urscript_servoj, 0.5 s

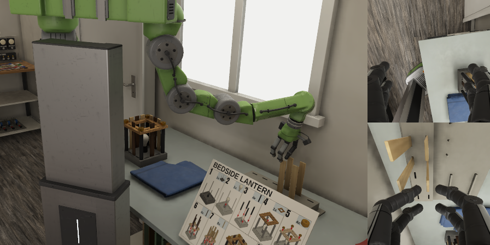R joints 62 20 41 39 144 135 -76, 370 -610 211, 15 21 -96, -84 54 -1, 22, tips 18 -19 147, 18 19 147, -18 19 146, -18 -18 147. L joints 30 -3 82 39 105 165 -147, 470 421 342, 0 -1 -100, 75 -66 0, 126, tips 18 74 147, 18 -74 147, -18 -74 147, -18 74 147. Torso joints 839. Base. Camera -1037 -604 826, 90 26 -34, 29 -95 4
servoj([1.0781, 0.3465, 0.7207, 0.6755, 2.5132, 2.3533, -1.3309]) # right
rq_move(210) # right
set_thumb([0.018, -0.019, 0.147]) # right
set_index([0.018, 0.019, 0.147]) # right
set_middle([-0.018, 0.019, 0.146]) # right
set_ring([-0.018, -0.018, 0.147]) # right
servoj([0.5267, -0.0561, 1.4398, 0.6777, 1.8334, 2.8803, -2.5571]) # left
rq_move(0) # left
set_thumb([0.018, 0.074, 0.147]) # left
set_index([0.018, -0.074, 0.147]) # left
set_middle([-0.018, -0.074, 0.147]) # left
set_ring([-0.018, 0.074, 0.147]) # left
set_torso([0.839])
set_base([0.000, 0.000, 0.0000])

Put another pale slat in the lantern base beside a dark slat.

servoj([1.0799, 0.3334, 0.6909, 0.7053, 2.5509, 2.2999, -1.2942]) # right
rq_move(209) # right
set_index([0.018, 0.020, 0.146]) # right
set_middle([-0.018, 0.018, 0.146]) # right
set_ring([-0.018, -0.019, 0.146]) # right
